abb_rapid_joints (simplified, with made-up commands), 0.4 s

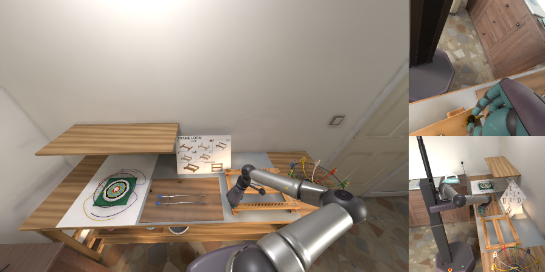R joints 75 83 68 106 120 -70 77, 380 -120 85, 10 -15 -98, -51 84 -18, 3, tips 14 35 124, 15 62 125, 6 44 69, -10 41 62, -21 40 56. Torso joints 848. Base. Camera 26 136 888, 78 -15 -60, -19 -98 0
MoveAbsJ [74.7,82.6,67.6,106.1,119.9,-69.7,77.3], v10, fine, tool0;
g_MoveTo 3.1;
Set_thumb [13.6,34.8,123.7];
Set_index [15.4,62.3,125.0];
Set_middle [6.2,43.6,69.3];
Set_ring [-10.0,41.1,62.0];
Set_little [-21.5,39.5,56.1];
Set_torso [848.5];
Set_base [0.0,0.0,0.0];

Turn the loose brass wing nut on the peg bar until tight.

MoveAbsJ [64.5,80.0,69.0,107.9,109.0,-89.2,33.4], v150, fine, tool0;
g_MoveTo 13.0;
Set_thumb [15.7,27.0,124.8];
Set_index [15.2,67.0,125.8];
Set_middle [6.2,43.6,73.3];
Set_ring [-10.0,40.1,65.4];
Set_little [-20.6,38.3,58.5];
Set_torso [849.3];
Set_base [-0.1,0.0,0.0];
